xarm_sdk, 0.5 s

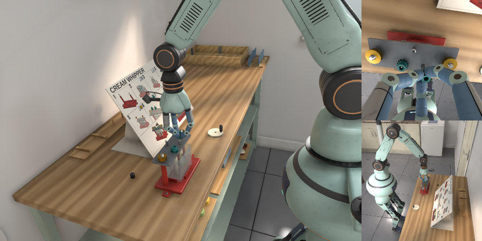R 424 32 971, -1 -1 -100, -39 -92 1, 7, tips 0 -5 144, 13 7 146, -13 7 146. Base. Camera 96 679 1421, 38 -79 -49, -91 -40 -7
arm.set_servo_cartesian([423.8, 31.7, 971.0, 179.5, 0.3, -22.7])
arm.set_gripper_position(40)
arm.move_thumb(0.0, -4.7, 144.4)
arm.move_index(12.6, 6.9, 145.7)
arm.move_middle(-13.2, 7.0, 145.7)
base.move(0.0, 0.0, 0.0)

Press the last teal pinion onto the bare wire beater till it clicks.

arm.set_servo_cartesian([425.5, 35.4, 958.9, 179.6, 0.3, -22.7])
arm.set_gripper_position(0)
arm.move_thumb(0.0, 2.3, 140.3)
arm.move_index(-9.0, -0.6, 132.7)
arm.move_middle(8.2, -0.9, 132.7)
base.move(-0.1, 0.0, 0.0)
